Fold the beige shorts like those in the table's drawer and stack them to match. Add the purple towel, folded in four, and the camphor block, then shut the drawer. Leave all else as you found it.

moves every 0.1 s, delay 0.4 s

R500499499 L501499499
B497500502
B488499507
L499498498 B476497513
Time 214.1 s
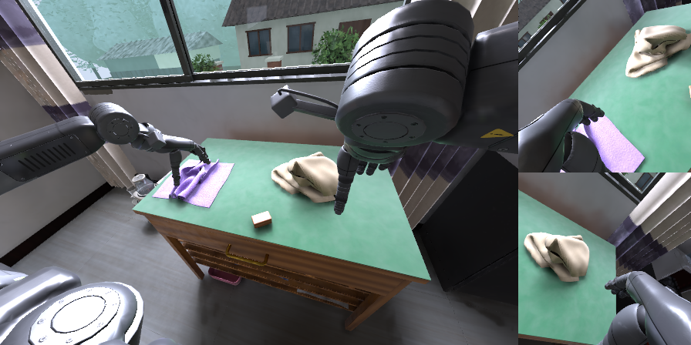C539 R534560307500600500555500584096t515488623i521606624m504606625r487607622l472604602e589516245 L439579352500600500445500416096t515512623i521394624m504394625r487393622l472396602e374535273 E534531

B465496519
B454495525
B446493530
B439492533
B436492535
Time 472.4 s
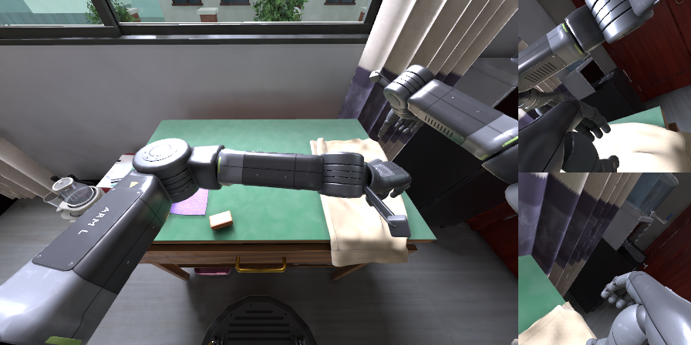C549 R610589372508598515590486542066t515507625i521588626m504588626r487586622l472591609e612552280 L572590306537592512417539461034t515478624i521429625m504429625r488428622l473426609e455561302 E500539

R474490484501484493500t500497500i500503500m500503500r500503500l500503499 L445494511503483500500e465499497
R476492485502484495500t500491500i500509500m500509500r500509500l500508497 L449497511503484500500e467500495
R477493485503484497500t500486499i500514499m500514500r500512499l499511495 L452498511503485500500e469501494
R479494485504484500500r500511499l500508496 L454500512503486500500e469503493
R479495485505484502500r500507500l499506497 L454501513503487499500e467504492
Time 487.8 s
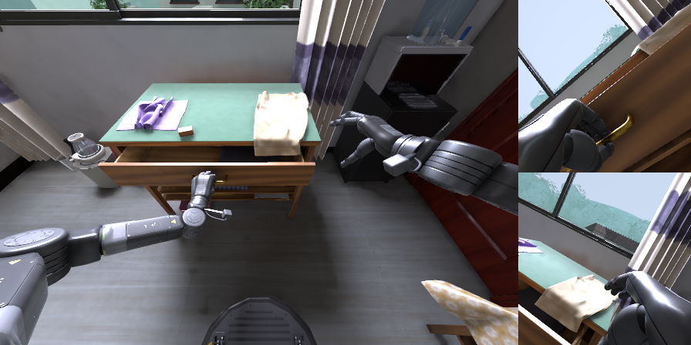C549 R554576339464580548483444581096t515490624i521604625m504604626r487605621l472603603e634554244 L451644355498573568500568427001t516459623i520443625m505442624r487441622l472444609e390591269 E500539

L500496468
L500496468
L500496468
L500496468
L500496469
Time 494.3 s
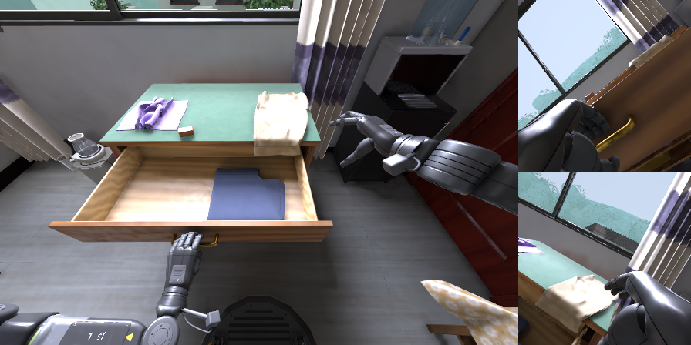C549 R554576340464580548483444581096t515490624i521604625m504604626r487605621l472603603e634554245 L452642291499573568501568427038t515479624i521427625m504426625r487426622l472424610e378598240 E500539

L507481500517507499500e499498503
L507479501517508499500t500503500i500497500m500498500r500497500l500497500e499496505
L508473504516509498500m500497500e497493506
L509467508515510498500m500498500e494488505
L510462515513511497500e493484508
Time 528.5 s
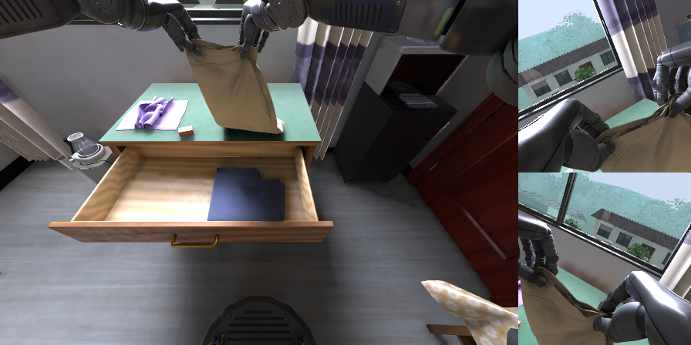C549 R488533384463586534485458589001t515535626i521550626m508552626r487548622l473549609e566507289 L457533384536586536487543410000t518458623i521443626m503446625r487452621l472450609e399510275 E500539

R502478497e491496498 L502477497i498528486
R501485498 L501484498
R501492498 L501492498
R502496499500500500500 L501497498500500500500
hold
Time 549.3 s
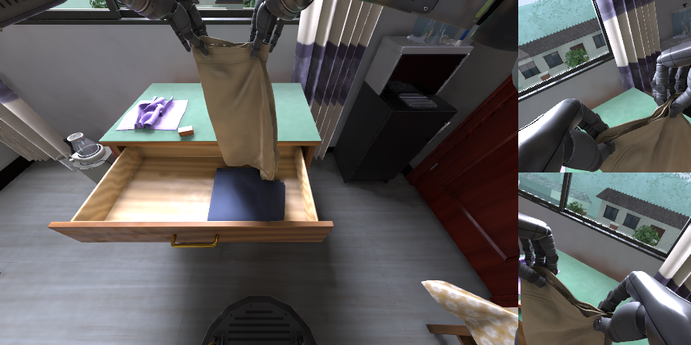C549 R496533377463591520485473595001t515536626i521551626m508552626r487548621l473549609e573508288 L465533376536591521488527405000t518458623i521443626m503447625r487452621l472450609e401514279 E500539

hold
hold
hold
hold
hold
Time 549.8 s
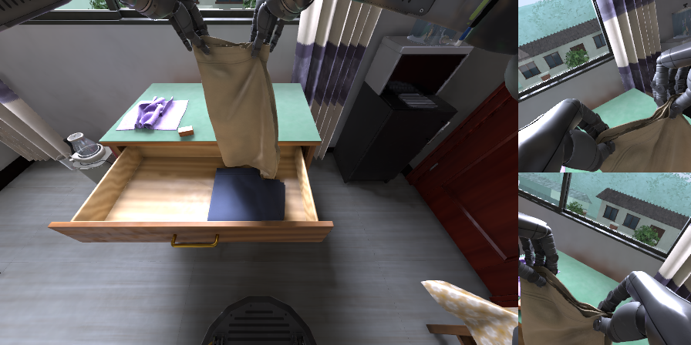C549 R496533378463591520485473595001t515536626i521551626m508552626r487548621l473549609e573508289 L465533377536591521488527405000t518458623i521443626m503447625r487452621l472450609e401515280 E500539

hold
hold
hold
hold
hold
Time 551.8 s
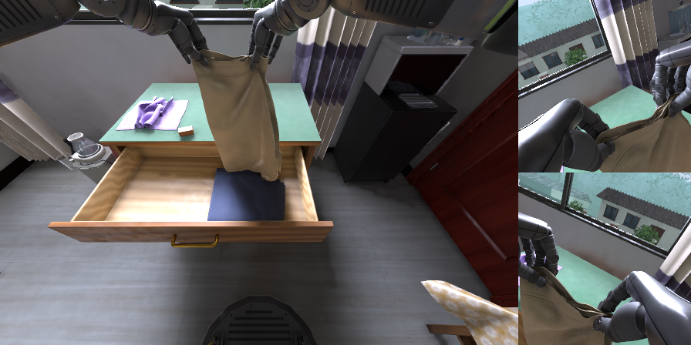C549 R495538372464591520485473595001t515536626i521551626m508552626r487548621l473549609e576506287 L464538371536591521487527405000t518458623i521443626m503447625r487452621l472450609e395516276 E500539

R496504485 L496503485
R497504485 L496503484
R497504485 L497504484
R497503485e501494495 L497504485
R497503484e500493495 L497503485
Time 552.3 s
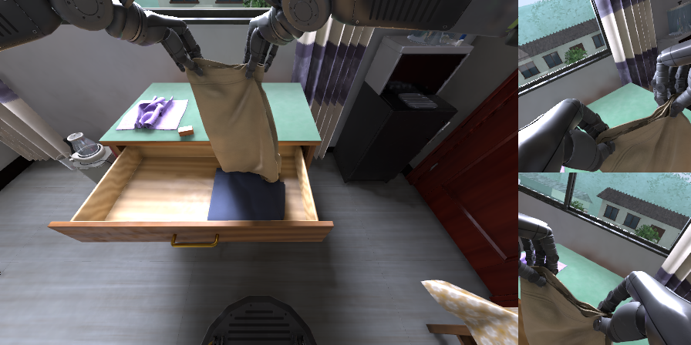C549 R492541365464591520485473595001t515536626i521551626m508552626r487548621l473549609e578503284 L461541364536591521487527405000t518458623i521443626m503447625r487452621l472450609e390516271 E500539

R497503484e500494495 L497503485
R498504484 L497503484
R498503485 L497504485
R498502485 L497502485
R497502484 L497502485e493500490
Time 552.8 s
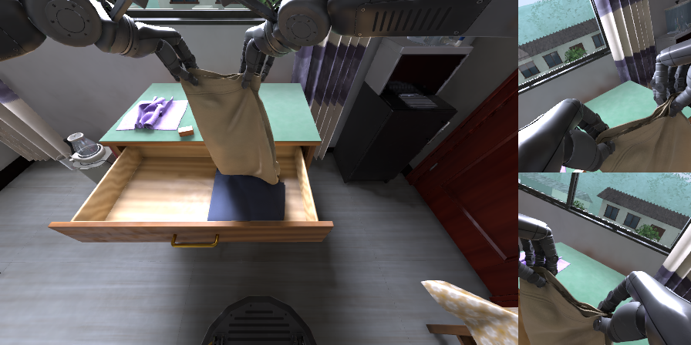C549 R490543358464591520485473595001t515536626i521551626m508552626r487548621l473549609e578501282 L459544358536591521487527405000t518458623i521443626m503447625r487452621l472450609e385518267 E500539

R498501484 L498501484
R498501484 L498500484
R498501484 L498501484
R498501485 L497500485
R499500486e499495495 L498500486
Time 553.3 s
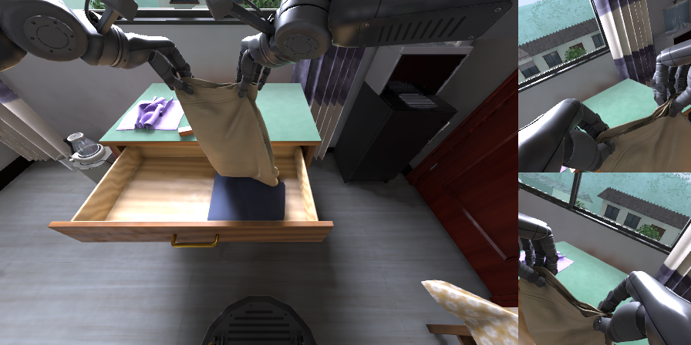C549 R488546351464591520485473595001t515536626i521551626m508552626r487548621l473549609e579499279 L457546350536591521487527405000t518458623i521443626m503447625r487452621l472450609e381520262 E500539

R499500487 L499500487
R500499490 L500499490
R500499493 L500499492
R501499496
hold
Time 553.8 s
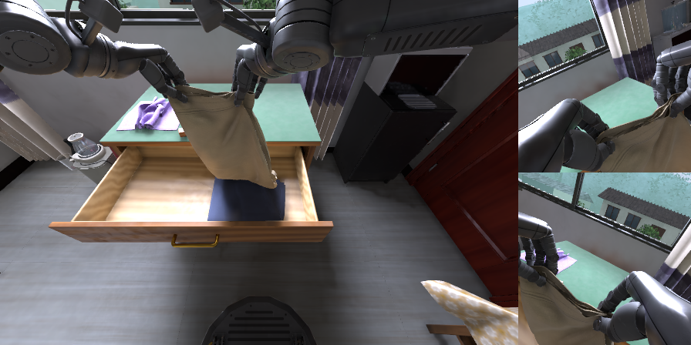C549 R487547344464591520485473595001t515536626i521551626m508552626r487548621l473549609e580497278 L456547343536591521487527405000t518458623i521443626m503447625r487452621l472450609e377521257 E500539

R501498498 L501498499
hold
hold
hold
hold
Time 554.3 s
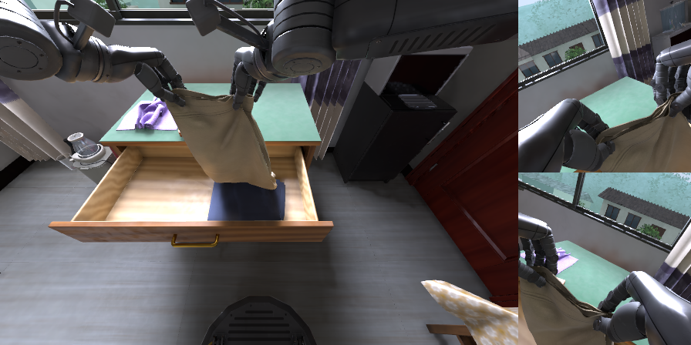C549 R486547341464591520485473595001t515536626i521551626m508552626r487548621l473549609e580496277 L455547341536591521487527405000t518458623i521443626m503447625r487452621l472450609e376522255 E500539

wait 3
R502501494 L501501494
R502504489 L501504489499500501500
R502508485499500500500 L501507484
R502510482 L502509482498499500500
R503512482498500500500 L502511481
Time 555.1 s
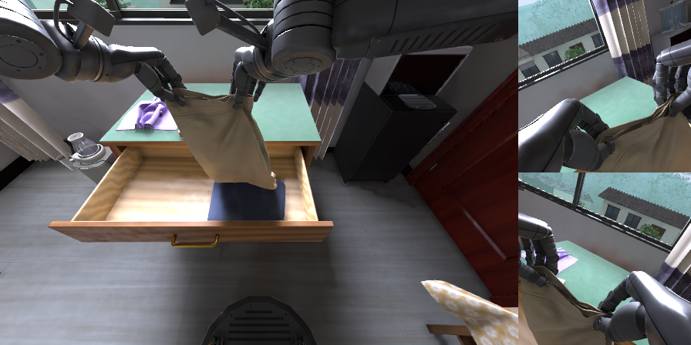C549 R486547341464591520485473595001t515536626i521551626m508552626r487548621l473549609e580495276 L455547340536591521487527405000t518458623i521443626m503447625r487452621l472450609e376522255 E500539

R503513482e502499498 L502513482498500500500e495504492
R503514483498500501500e501500499 L502514483
R502514483498500500500 L502514484498500500500
R502515484497500500500 L502514484498500500500
R502516485 L502516485497500500500
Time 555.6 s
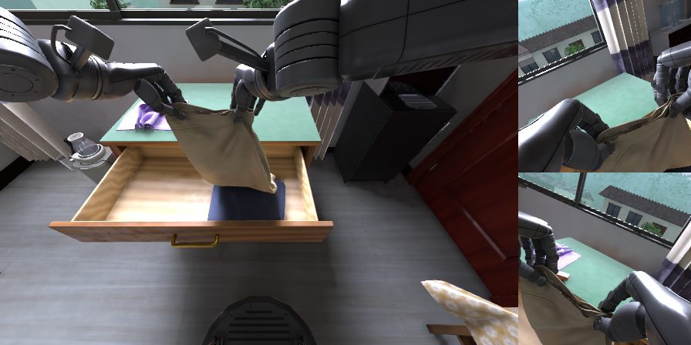C549 R487552333464591518485475596001t515536626i521551626m508552626r487548621l473549609e581496276 L456552333536591519488525404000t518458623i521443626m503447625r487452621l472450609e374524253 E500539

R503517485497500500500 L502517486497500500500
R503517486497500500500 L502518487497500500500
R503518488497500500500e499504504 L502518487497500501500
R503518489498500500500 L502518489
R502519491498500500500 L502518491497500500500
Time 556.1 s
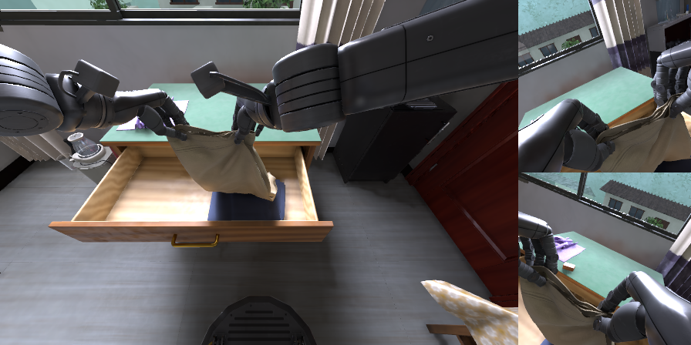C549 R487561326463592515485478596001t515536626i521551626m508552626r487548621l473549609e582496276 L457560325536592516488521403000t518458623i521443626m503447625r487452621l472450609e371527249 E500539

R502519492497500500500 L502519492
R502519493497500500500 L502519493497500500500e500503501
R503520493497500500500 L502520494497500500500e500501501
R502520494497500500500 L502519495497500500500
R502520495497500500500 L502520495
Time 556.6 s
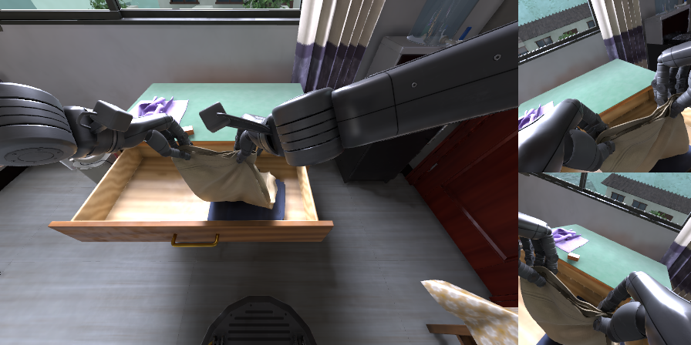C549 R488570321463592511485482597001t515536626i521551626m508552626r487548621l473549609e582499279 L457570320536593512488517402000t518458623i521443626m503447625r487452621l472450609e370531248 E500539

R502518497e496509508 L501519496498500500500
R502516498498500500500 L501516497498500500500
R501512498 L501512498
R501509498498500500500 L501508499499500501500
L501504499
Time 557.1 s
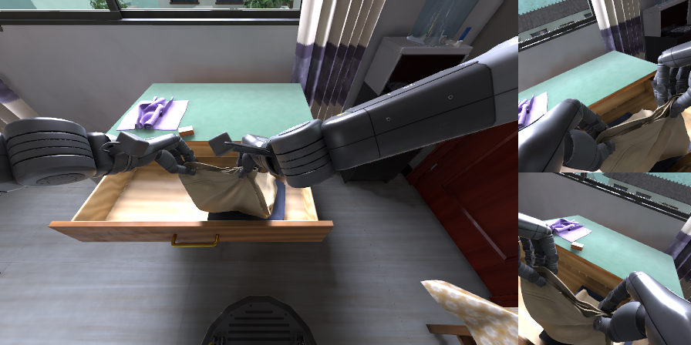C549 R489581318463593507485487598001t515536626i521551626m508552626r487548621l473549609e581505284 L458581318536593508488513402000t518458623i521443626m503447624r487452621l472450609e369533249 E500539

hold
hold
hold
hold
hold
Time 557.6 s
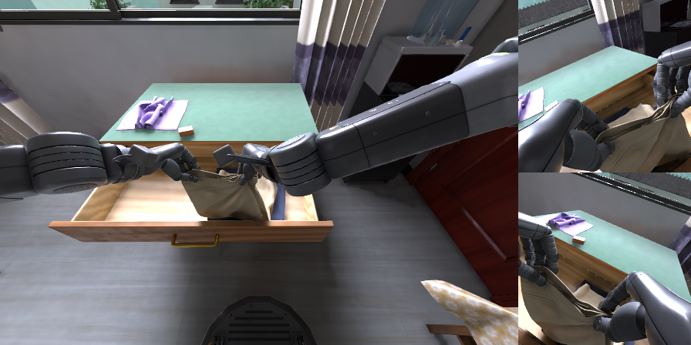C549 R489586317463593504485490598001t515536626i521551626m508552626r487548621l473549609e580508287 L458586317535593506488511401000t518458623i521443626m503447624r487452621l472450609e370535250 E500539

R502501504 L501500503499500500500
R502503509 L501503508
R502505514 L501506513499501499500
R502506517499500499500 L501507516
R502508518e497506505 L501507516499500500500
R502508518499500500500e496504504 L501507516499500500500
R501508517499499500500e497506505 L501508516
R502508517e497507505 L501508516499500500500
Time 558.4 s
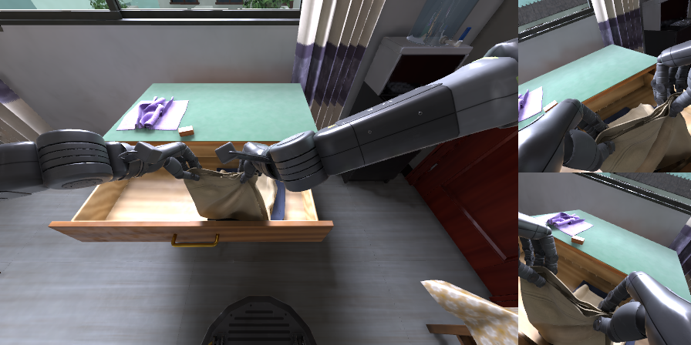C549 R489587321463593504485489598001t515536626i521551626m508552626r487548621l473549609e581510288 L458587320536593504487510401000t518458623i521443626m503447624r487452621l472450609e370535253 E500539

R502509517499500500500 L501509515499500500500
R502509516 L501509515
R502509516 L501509515
R502510516 L501510515500500500500e508500513
R502511516500500500500 L501511515e509499514
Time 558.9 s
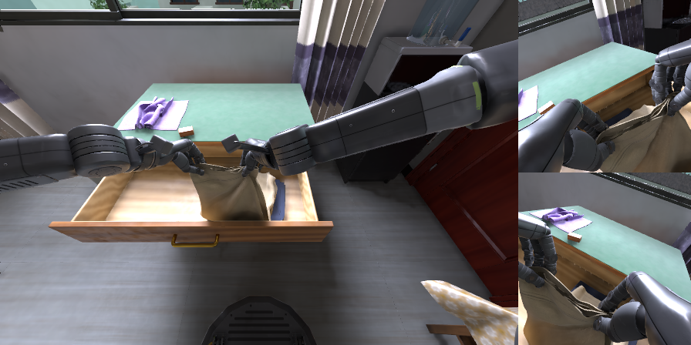C549 R489592330464593502484492598001t515536626i521551626m508552626r487548621l473549609e579513290 L458592329536593502487508401000t518458623i521443626m503447624r487452621l472450609e373534259 E500539

R502511516 L502511515
R502511516 L501511515
R502512515499500500500 L501511515499500500500
R502512515 L501511515
R502512515 L502512514
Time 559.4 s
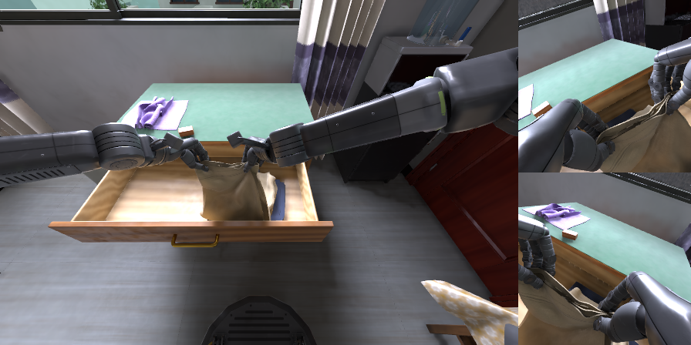C549 R489598339464593501484493598001t515536626i521551626m508552626r487548621l473549609e577518293 L458598337537593501486507401000t518458623i521443626m503447624r487452621l472450609e377535265 E500539

R502512515e500519507 L502512514
R502512514 L501512513
R502513514 L501512513
R501512514500500500500 L501513513
R501513513 L501513512e510504512
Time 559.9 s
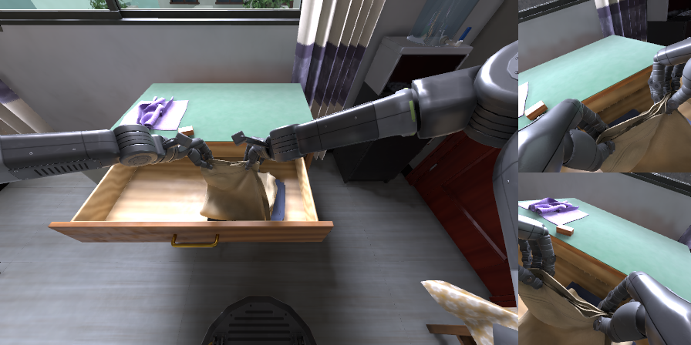C549 R490604347464593500484494599001t515536626i521551626m508552626r487548621l473549609e575523296 L459605344537593500486506401000t518458623i521443626m503447624r487452621l472450609e381536271 E500539

R502513513e497517505 L501514512
R502514512e500522505 L501513512
R502514513 L502514512
R502515512 L501515511
R501515512 L501515511
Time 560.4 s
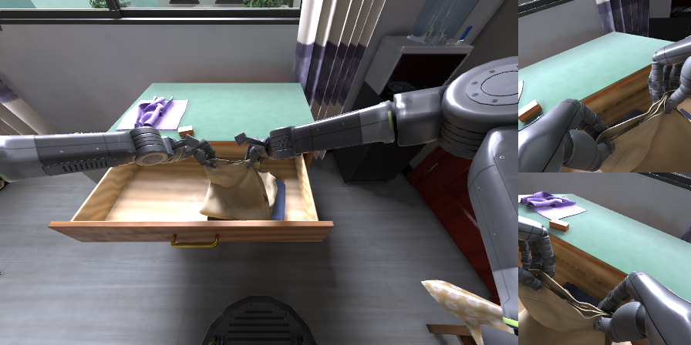C549 R490611354464593500484494599001t515536626i521551626m508552626r487548621l473549609e574530299 L459611351537593500486506401000t518458623i521443626m503447624r487452621l472450609e385539276 E500539

R501515511 L501514511
R502515511 L501515510
R502513510 L501513509
R502511508 L501512507e507512507
R501508506e498514502 L501508505e504512504
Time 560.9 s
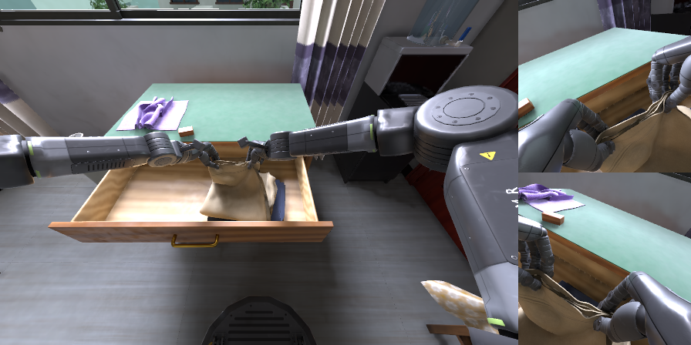C549 R490620361464593500484494599001t515536626i521551626m508552626r487548621l473549609e572539301 L459620358537593500486506401000t518458623i521443626m503447624r487452621l472450609e389543281 E500539

R501506504e500514501 L501506503e502511503
L501502501e502506502
Le501503501
hold
hold
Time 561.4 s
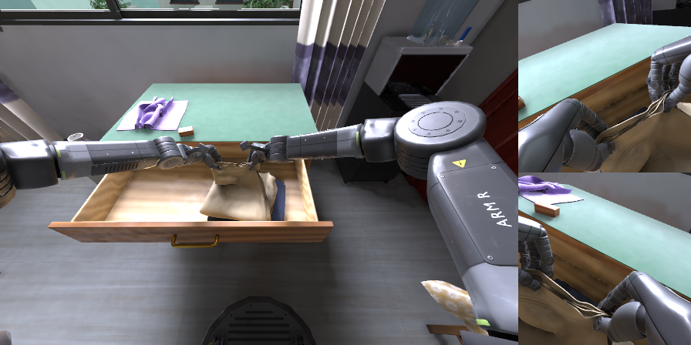C549 R490626366464593500484494599001t515536626i521551626m508552626r487548621l473549609e569546302 L459627362537593500486506401000t518458623i521443626m503447624r487452621l472450609e393548284 E500539

hold
hold
R501494494 L500493495
R501488489 L500488491
R501482484 L500482487
R501480481501500500500 L501479484
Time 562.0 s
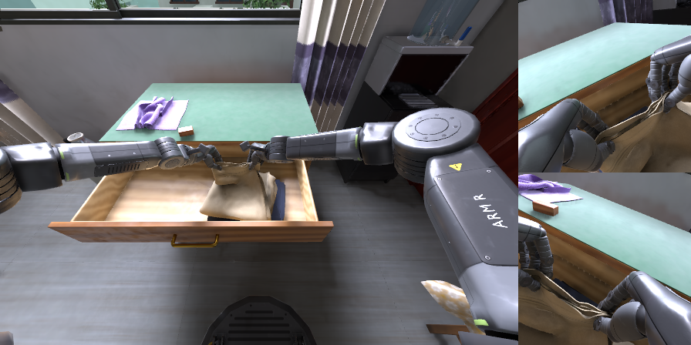C549 R490627366464593500484494599001t515536626i521551626m508552626r487548621l473549609e570548302 L459627363537593500486506401000t518458623i521443626m503447624r487452621l472450609e393549284 E500539

R501479479 L501477483500499500500
R501478480 L501477483
R501478480500500501500 L501477483
R501477480e509484495 L501477483501500500500e491488489
R501478480e507483495 L501476483
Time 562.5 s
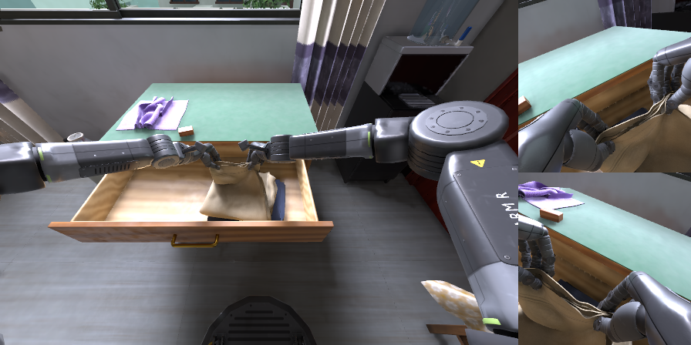C549 R490621360464593501484493599001t515536626i521551626m508552626r487548621l473549609e574544301 L459621358537593501487506401000t518458623i521443626m503447624r487452621l472450609e389547281 E500539

R501476481e506484495 L501476483
R501477481501500500500e508485494 L501476483
R502477481 L502476482501500500500
R502477480502500500500 L502476481502500501500
R502477479 L502477479
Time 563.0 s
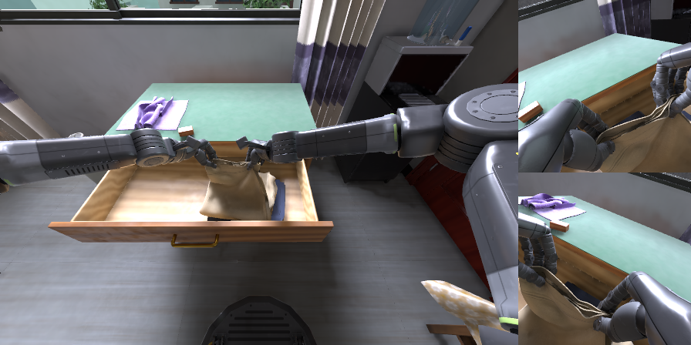C549 R490610351463593501484493599001t515536626i521551626m508552626r487548621l473549609e579537299 L459609350537593502488507401000t518458623i521443626m503447624r487452621l472450609e383542275 E500539

R502476478502500500500 L502476479502500500500
R502476478 L502476478
R503477479501500500500e507483492 L502476479502500500500
R503476481501500500500e505482491 L503476481e496496493
R503476483502499500500e505483491 L503475483502500500500e495493488
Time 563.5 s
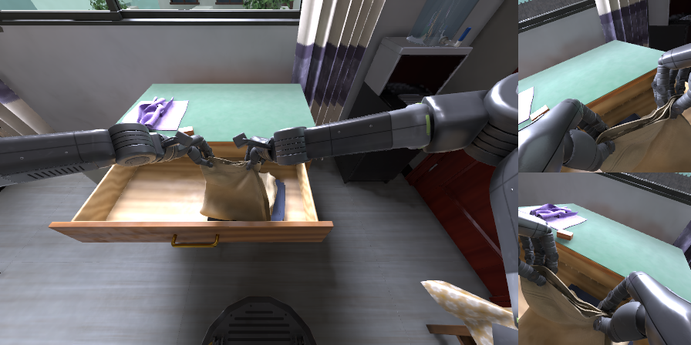C549 R491599342463593504485490598001t515536626i521551626m508552626r487548621l473549609e584531296 L460599341536593504488509401000t518458623i521443626m503447624r487452621l472450609e379538269 E500539

R503476486502500500500 L503475485e497490490
R504474490502500500500 L503473489502501500500
R504475493502500500500 L504474493502501500500
R504473498502500500500 L504473498502500500500
R504473500502500500500e504485490 L504472500502500500500
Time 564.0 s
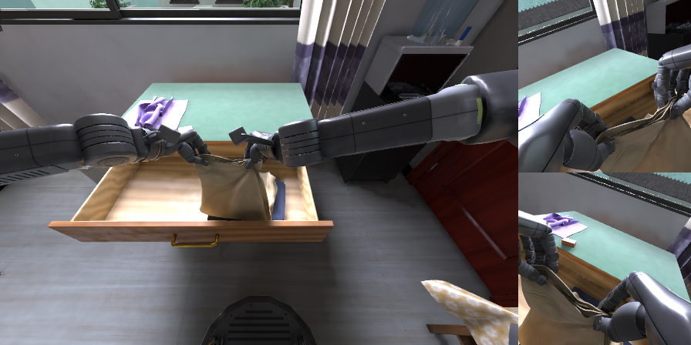C549 R492588333463593507485487598001t515536626i521551626m508552626r487548621l473549609e587523292 L461587332536593508488513402000t518458623i521443626m503447624r487452621l472450609e375536262 E500539

R505471502503500500500e504484489 L504472502503500500500
R505471503503499500500e504486489 L505471503503500500500
R505471504503500500500 L505470504503500500500
R505472505503500500500 L505470504503500500500
R505470505503500500500 L505470505503500501500
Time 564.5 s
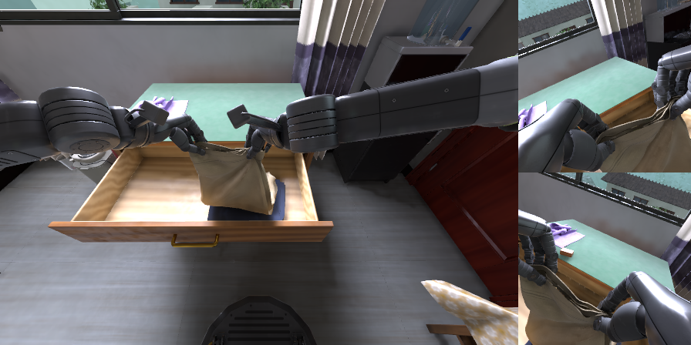C549 R493575331463592510485483597001t515536626i521551626m508553626r487548621l473549609e590516287 L462574331537592511488516402000t518458623i521443626m503447624r487452621l472450609e374531259 E500539

R506471504503500500500 L505470504503500500500e506486501
R506472504503500500500 L505471504503500500500
R506473504503500500500 L505471504503500500500
R506476504503500500500e502492492 L505475504503500500500i498529486
R505479504503500500500e502492492 L505478503503500500500
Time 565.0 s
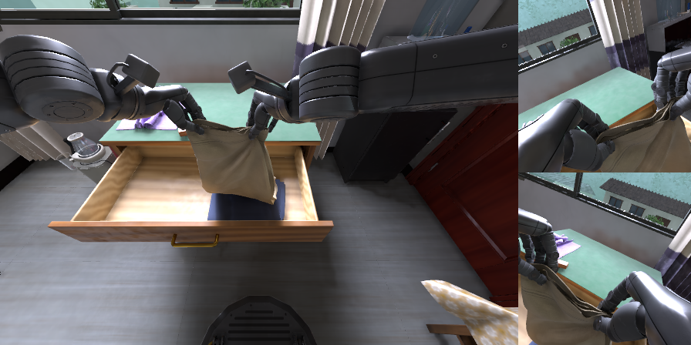C549 R495561334463592515485478596001t515536626i521551626m508553626r487548621l473549609e592510282 L464560333536592515488521403000t518457623i521442626m503447624r487452621l472450609e377526259 E500539

R504483502 L504483502502500500500
R503488501 L503487501
R503492500501500500500 L502492500501500500500
hold
hold
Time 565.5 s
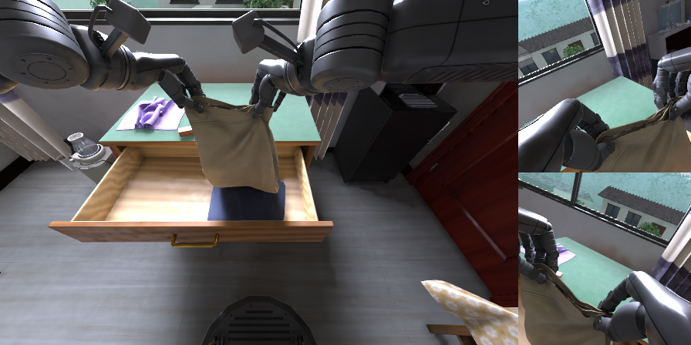C549 R497550336463591519485474595001t515536626i521551626m508553626r487548621l473549609e594506278 L467548336536591520488526404000t518457623i521442627m503447624r487452621l472450609e379521260 E500539

L500499499
hold
hold
hold
hold
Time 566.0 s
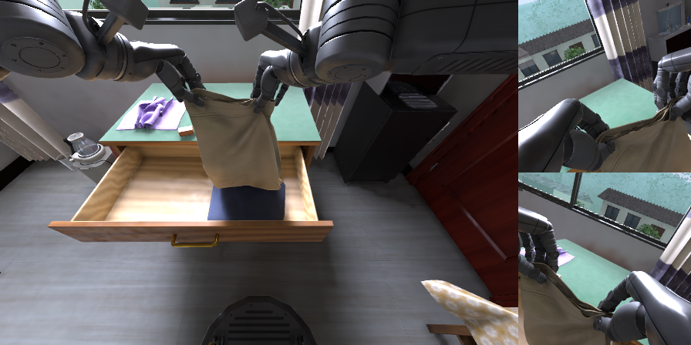C549 R498547337463591520485473595001t515536626i521551626m508553626r487548621l473549609e595505277 L467545336536591521488527404000t518457623i521442627m503447624r487452621l472450609e380519261 E500539

L499499499
hold
hold
hold
hold
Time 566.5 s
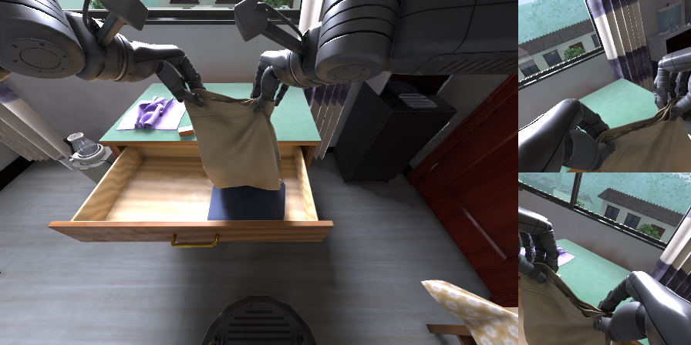C549 R498547337463591520485473595001t515536626i521551626m508553626r487548621l473549609e595505277 L467545336536591521488527404000t518457623i521442627m503447624r487452621l472450609e380519261 E500539

hold
R501502495 L501501495
R500506491499500500500 L501506491
R500511488 L501510487499500500500
R500513486498500500500 L501513486
R500515485 L501515485499500500500e496503495
R499516485498500499500 L501516485499500501500
R499516485498500499500 L501516486498501501500
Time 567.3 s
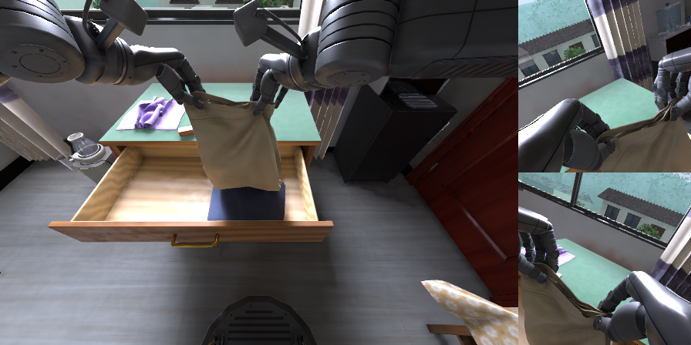C549 R498549335463591520485473595001t515536626i521551626m508553626r487548621l473549609e595505277 L467547335536591521488527404000t518457623i521442627m503447624r487452621l472450609e379520260 E500539

R499516486498500499500 L501516487497501500500
R500517487498500500500e499503503 L500517487497500500500
R500517487497500500500e499503503 L500517487497500500500
R500517488497500500500e499504504 L500518487497500500500
R500517489497500500500e499505505 L500518488
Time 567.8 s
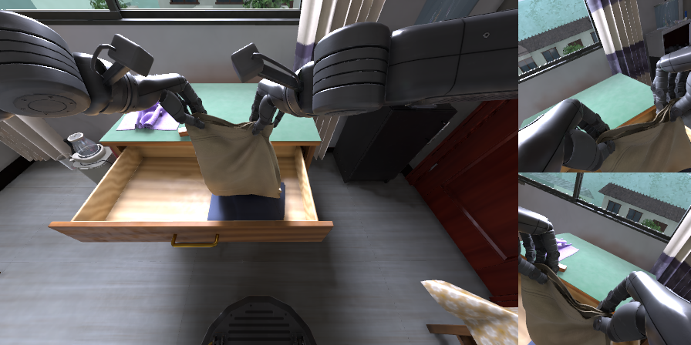C549 R497557329464592517485476596001t515536626i521551626m508553626r487548621l473549609e595507278 L467555329536592519487524404000t518457623i521442627m503447624r487452621l472450609e377523258 E500539

R500518490e499505505 L499518490498500500500
R500518490498500500500 L499518491497500500500
R500519491497500500500 L500519492
R500519492497500500500 L500520492498500501500
R500521493497500500500 L500522492497500500500
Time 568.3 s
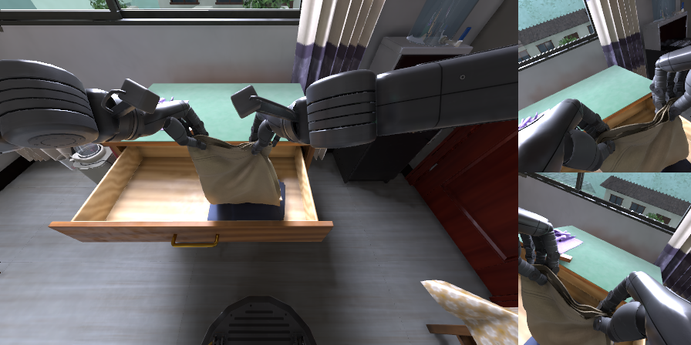C549 R497566323464592513485481597001t515536626i521551626m508553626r487548621l473549609e595509280 L467565323536592514487520403000t518457623i521442627m503447624r487452621l472450609e375526257 E500539

R499521493498500500500 L499522493497500500500
R499521494498500500500 L499521494497500500500e499506501
R500521495497500500500e496509508 L500521495e500504501
R501518496497500500500 L501518496498500500500e500505503
R500516498497500500500 L501516498497500500500
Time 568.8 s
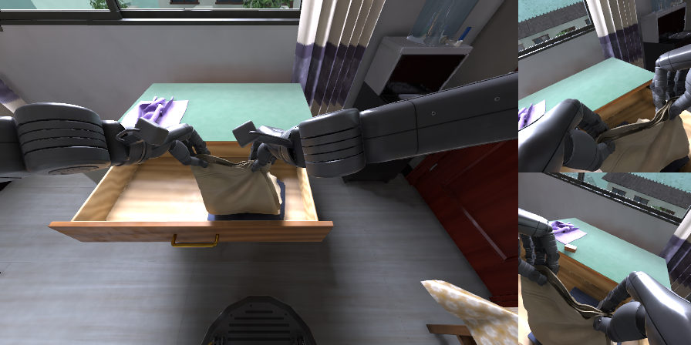C549 R496576319464593509485485598001t515536626i521551626m508553626r487548621l473549609e594513284 L466575319536593510487516402000t518457623i521442627m503447624r487452621l472450609e373531257 E500539

R500513502 L500513502
R500511507499500500500 L499511508
R500509514499500500500 L499508514499500500500
R499508519 L499507519
R499506522499500500500e495503504 L499506523499500500500
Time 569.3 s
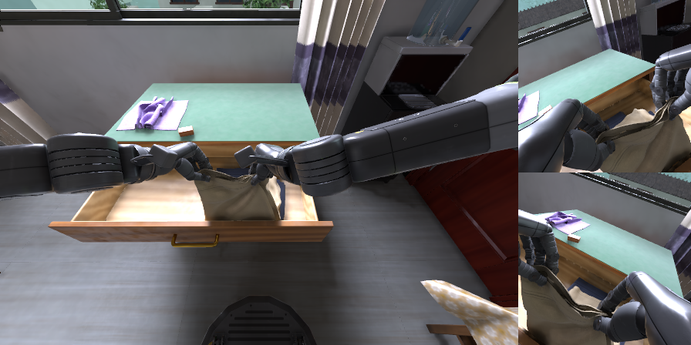C549 R496587317464593505485489598001t515536626i521551626m508553626r487548621l473549609e592518288 L466585317536593506487511401000t518457623i521442627m503447624r487452621l472450609e373534258 E500539

R498507523 L498507524499500500500
R498507522499500500500 L498507523499500500500e508498512
R499509520 L498508521e508497512
R500509518499500500500 L500509518
R500512516 L499511517499500501500t504461476
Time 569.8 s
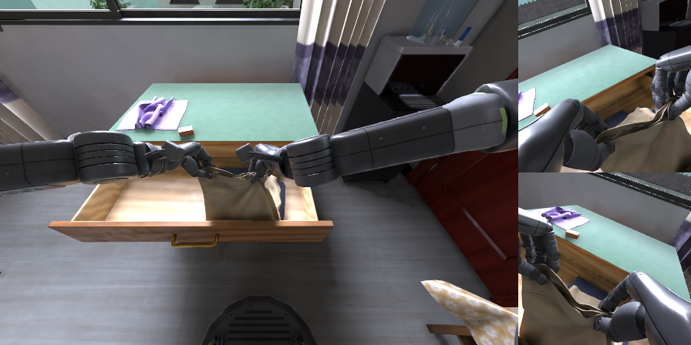C549 R495592324464593503485491598001t515536626i521551626m508553626r487548621l473549609e591522290 L465590324536593504487509401000t518457623i521442627m503447624r487452621l472450609e375535262 E500539

R499512516 L499511517
R499512516 L499512517
R500512516 L500513515
R500513515 L500512516
R500514515499500501500e491509506 L500513515500500500500
